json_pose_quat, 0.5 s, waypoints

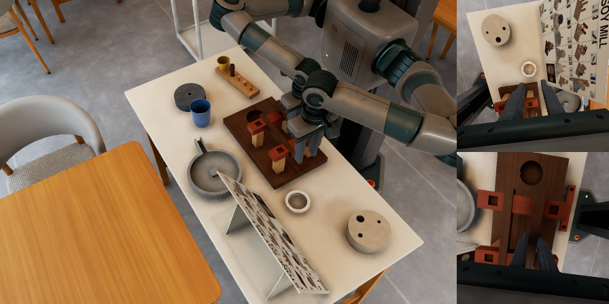R 391 93 167, 0 -11 -99, -100 -1 0, 19. L 528 321 337, 1 0 -100, 100 0 1, 38. Base. Camera 1015 804 1258, -27 -53 -81, -87 49 -4
{"right": {"position": [0.391, 0.093, 0.167], "rotation": [0.037, 0.708, -0.704, 0.039], "gripper": 0.019}, "left": {"position": [0.528, 0.321, 0.337], "rotation": [0.003, 0.706, 0.708, 0.002], "gripper": 0.038}, "base": [0.000, 0.000, 0.000]}

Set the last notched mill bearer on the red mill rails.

{"right": {"position": [0.391, 0.091, 0.161], "rotation": [0.026, 0.708, -0.705, 0.029], "gripper": 0.000}}
